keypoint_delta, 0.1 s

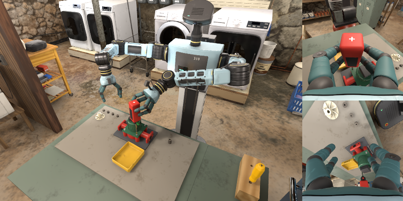R -240 575 806, 9 98 -19, 90 0 43, 80, tips 19 -48 131, 19 48 131, -19 48 131, -19 -48 131. L -82 522 628, -75 44 -50, -55 0 83, 35, tips 19 24 130, 19 -27 131, -19 -27 131, -19 24 131. Base. Camera 766, -1 60 80, 100 2 0

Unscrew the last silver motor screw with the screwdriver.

R499501499496500498504500501t500498500i500502500m500502500r500498500 L499502499509502488493502513t500469485i500546472m500546471r500456473 B500500500
